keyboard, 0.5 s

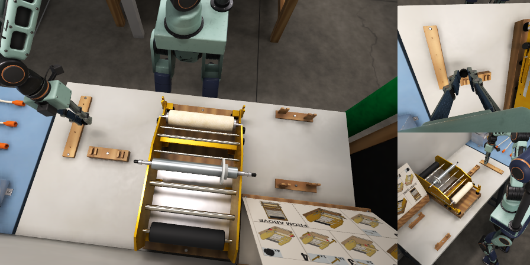R -385 739 302, 18 98 -5, 98 -18 5, 23. Base. Camera 871, 1 94 33, 100 -1 0

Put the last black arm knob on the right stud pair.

> d111 r14 w4 k12 q15 l29 x10
